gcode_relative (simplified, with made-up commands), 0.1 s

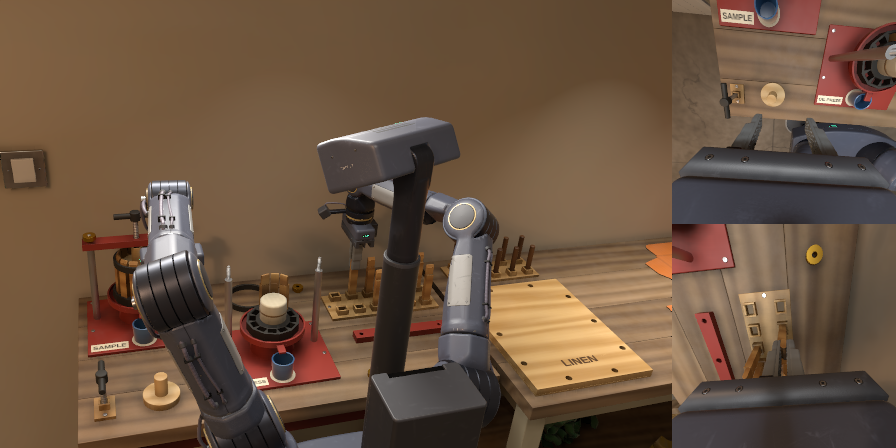R 582 -175 106, -1 0 -100, 100 -1 -1, 7. L 331 284 212, 0 0 -100, -1 -100 0, 62. Base. Camera -809 387 988, 83 -30 -46, -31 -95 7

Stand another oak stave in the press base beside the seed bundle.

T1 G91 G1 X0.2 Y-0.2 Z7.1 A0.0 B0.0 C0.0 S0.0
